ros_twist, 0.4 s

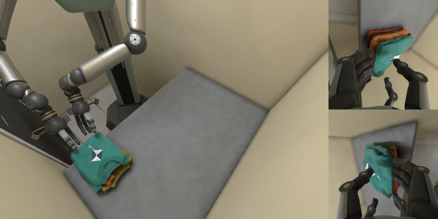R 646 -148 120, 61 40 -68, -48 -49 -73, 46, tips 0 -33 145, 23 31 146, 0 31 147, -23 31 146. L 576 -77 119, 69 23 -69, 44 62 65, 46, tips 0 33 145, 23 -31 147, 0 -31 147, -23 -31 147. Base. Camera 975 227 785, -57 7 -82, 15 99 -2

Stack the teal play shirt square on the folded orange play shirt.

right_twist: {linear: {x: -0.033, y: -0.027, z: 0.007}, angular: {x: 0.00, y: 0.00, z: 0.00}}
right_gripper: {position: 0.047}
right_thumb: {thumb_x: 0.000, thumb_y: 0.000, thumb_z: 0.000}
right_index: {index_x: 0.000, index_y: 0.000, index_z: 0.000}
right_middle: {middle_x: 0.000, middle_y: 0.000, middle_z: 0.000}
right_ring: {ring_x: 0.000, ring_y: 0.000, ring_z: 0.000}
left_twist: {linear: {x: -0.034, y: -0.027, z: 0.005}, angular: {x: 0.00, y: 0.00, z: 0.00}}
left_gripper: {position: 0.047}
left_thumb: {thumb_x: 0.000, thumb_y: 0.000, thumb_z: 0.000}
left_index: {index_x: 0.000, index_y: 0.000, index_z: 0.000}
left_middle: {middle_x: 0.000, middle_y: 0.000, middle_z: 0.000}
left_ring: {ring_x: 0.000, ring_y: 0.000, ring_z: 0.000}
cmd_vel: {linear: {x: 0.000, y: 0.000}, angular: {z: 0.000}}
